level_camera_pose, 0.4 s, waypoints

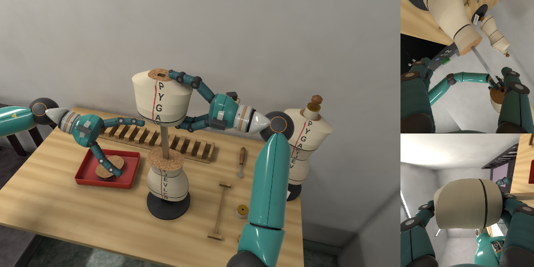R -39 389 503, -94 -2 34, -1 100 1, 105, tips 0 -66 145, 12 56 146, -12 56 146. L -171 561 508, 92 34 -19, 38 -62 69, 126, tips 0 75 145, 12 -74 146, -12 -74 146. Base. Camera 834, 3 70 71, 100 -5 0
R490597376406498534499600501105t500500500i500500500m500500500 L457640377592534481538438569126t500500500i500500500m500500500 B500500500

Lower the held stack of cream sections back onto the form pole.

R490597376406498534499600501090t500515502i500486501m500486501 L459635383594508467534483593126t500501500
